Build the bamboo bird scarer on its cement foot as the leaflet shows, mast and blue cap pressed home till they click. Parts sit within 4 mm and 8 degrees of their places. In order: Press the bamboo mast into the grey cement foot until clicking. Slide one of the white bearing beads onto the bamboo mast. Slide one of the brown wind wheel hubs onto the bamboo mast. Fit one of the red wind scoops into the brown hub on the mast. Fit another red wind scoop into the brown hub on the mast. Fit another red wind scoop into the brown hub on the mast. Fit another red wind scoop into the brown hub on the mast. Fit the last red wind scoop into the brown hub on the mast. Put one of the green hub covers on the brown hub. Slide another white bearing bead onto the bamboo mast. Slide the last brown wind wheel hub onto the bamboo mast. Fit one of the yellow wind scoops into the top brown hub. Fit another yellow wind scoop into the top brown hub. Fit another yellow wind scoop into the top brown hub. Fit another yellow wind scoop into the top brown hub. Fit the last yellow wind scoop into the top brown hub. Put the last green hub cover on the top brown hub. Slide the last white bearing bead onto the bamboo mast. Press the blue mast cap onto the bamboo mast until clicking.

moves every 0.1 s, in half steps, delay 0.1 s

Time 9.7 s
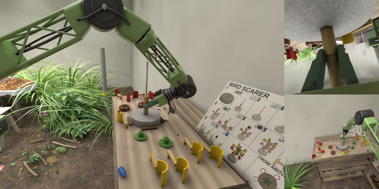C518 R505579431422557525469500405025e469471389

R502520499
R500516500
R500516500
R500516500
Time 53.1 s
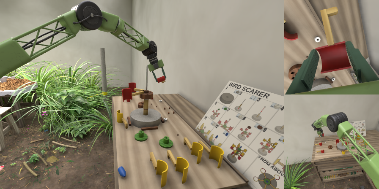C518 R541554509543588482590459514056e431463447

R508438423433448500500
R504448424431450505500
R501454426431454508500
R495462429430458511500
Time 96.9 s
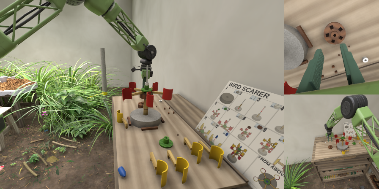C518 R506574478498600500495500600035e431443423

R497566511
R499536503
R500514500502500499500
R500502500
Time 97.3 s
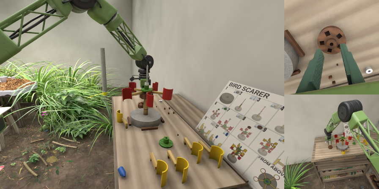C518 R506584479500600500494500600035e433448426

hold
hold
R500520500
R500540500
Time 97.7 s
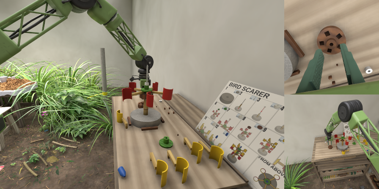C518 R506585479500600500494500600035e434448426

R500550500
R500542500
R500524500
R500508500
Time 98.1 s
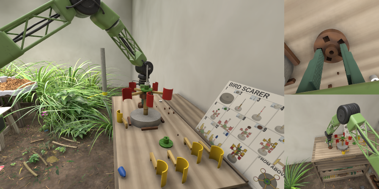C518 R506594479500600500494500600035e437453428

hold
R500500500500500500465
hold
hold
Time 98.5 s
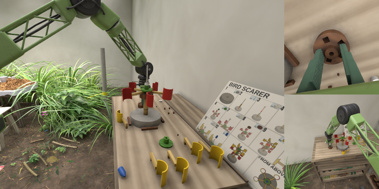C518 R506594479500600500494500600024e436453428

hold
hold
hold
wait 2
R500480500
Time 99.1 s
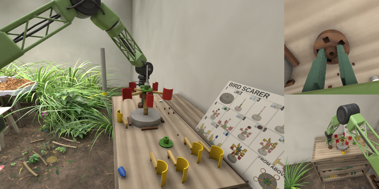C518 R506594479500600500494500600022e436453428

R499456498
R499424491500506500500
R501404481500512500500
R502390471500516500500
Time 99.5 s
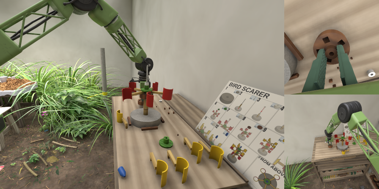C518 R506582478500600500497500600022e432444424

R503386466500518500500
R504386463498520501500
R503386461498520501500
R503388461500520500500
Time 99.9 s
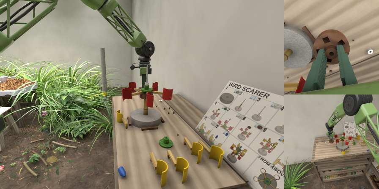C518 R506558470500600500511500599022e424431414

R502388460500522500500
R503390457501524502500
R502392452501526502500
R505396446498530501500
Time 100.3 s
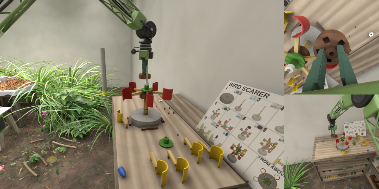C518 R507534462500600501528499596022e417420404

R505400437498534501500
R505414425500542500500
R506430411500550500500
R507462405500552500500
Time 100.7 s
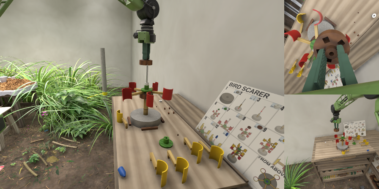C518 R508514447500600501554499584022e411412392

R508490410498548501500
R503510438498534501500
R502520468500518500500
R501518490
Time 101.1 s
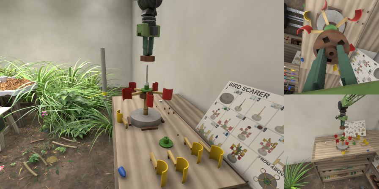C518 R509512431500600500576500564022e410409385

R501506497500502500500
hold
R500500500
hold
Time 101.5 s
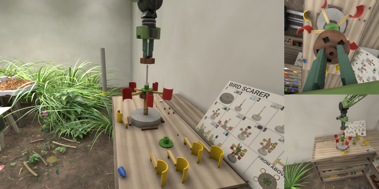C518 R509514430500600500578500563022e410409385

hold
R500510500
R500522500
R500532500
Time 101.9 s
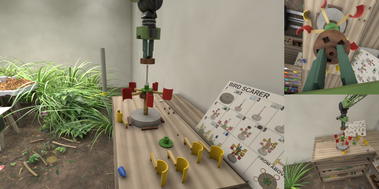C518 R509515430500600500578500563022e411410385

R500536500
R500550500
R500566500
R500572500
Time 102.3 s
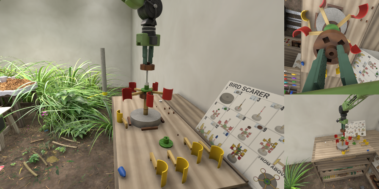C518 R509525430500600500578500563022e415412387

R500568500
R500550500
R500532500
R500514500
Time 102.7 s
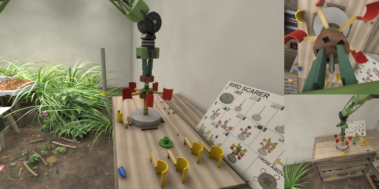C518 R509538430500600500578500563022e419416389

hold
R500500500
hold
R500500500500500500512
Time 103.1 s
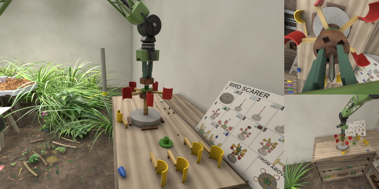C518 R509539430500600500578500563022e419416389

hold
hold
hold
R500496500
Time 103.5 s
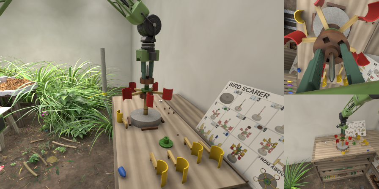C518 R509539430500600500578500563035e419416389

R500480500
R499456498
R499426494
R499402487500502500500
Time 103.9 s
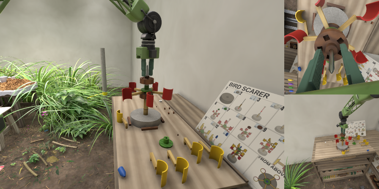C518 R509532430500600500578500563035e415413387

R498388473500504500500
R496390458500506500500
R496398442500508500500
R492416431501512502489
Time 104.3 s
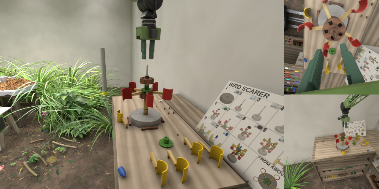C518 R508509423500600500580500560035e407406379

R477474432510514506500
R464538442518514510500
R461586465521512513500
R462606487523508512500
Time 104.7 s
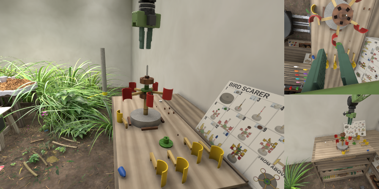C518 R503508410496599510585499552024e404402370

R464614502521506513500
R466616506520506511500
R468616509520504511500
R466614509520504511500
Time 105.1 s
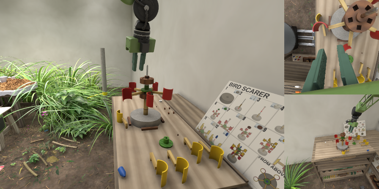C518 R495533410488596526588498548024e412407369

R467614510520504511500
R468614512519504512500
R469614511518504510500
R469614511518504510500
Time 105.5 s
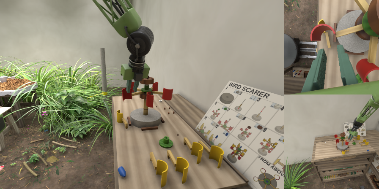C518 R488557412481590540589499545024e426416369

R471608510518504510500
R474600511515502510500
R480576509510502506500
R488548507506502503500
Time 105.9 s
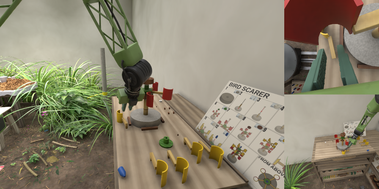C518 R482580415476583550590500543024e440429370

R495522503
hold
hold
hold
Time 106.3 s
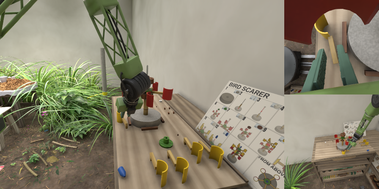C518 R481584415476582552591500542024e443431371

R498514504
R496528509
R494540513
R494542513
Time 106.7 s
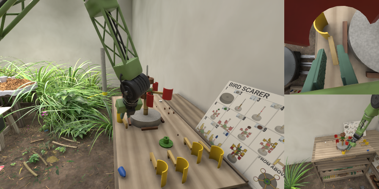C518 R481588417476582552591500542024e445434372

R494538510
R496528509
R498514504
R498506501
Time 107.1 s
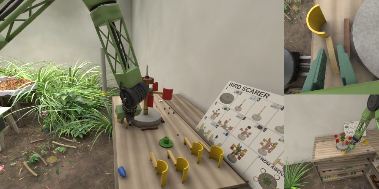C518 R480595419476582552591500542024e448438374

hold
R500500500500500500476
hold
hold
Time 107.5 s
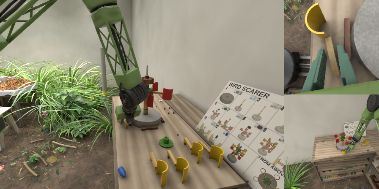C518 R479595419476582552591500542020e449438375

hold
hold
hold
hold
